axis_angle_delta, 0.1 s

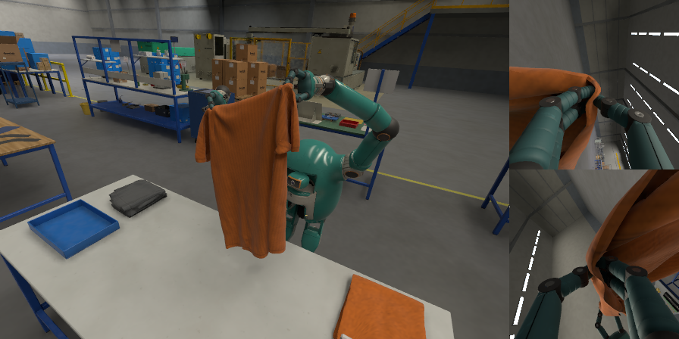R 543 -243 699, 88 47 -7, -30 42 -86, 0, tips 0 -4 141, 12 4 144, -12 6 144. L 564 48 813, 98 -21 5, -9 -18 98, 0, tips 0 5 142, 12 -7 145, -12 -6 144. Base. Camera 1249 334 909, -78 -43 -45, -50 86 5

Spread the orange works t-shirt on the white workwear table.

right position: 0.0 -0.1 1.5; rotation: -0.74 -0.36 -0.57 7.0; thumb: 0.0 1.9 -1.1; index: 0.0 -1.6 -0.8; middle: 0.0 -1.8 -0.9
left position: -0.3 1.1 -0.5; rotation: -0.87 0.43 0.24 2.1; thumb: 0.0 -2.1 -1.3; index: 0.0 1.9 -0.9; middle: 0.0 1.8 -0.9
base: 0.0 0.0 0.0
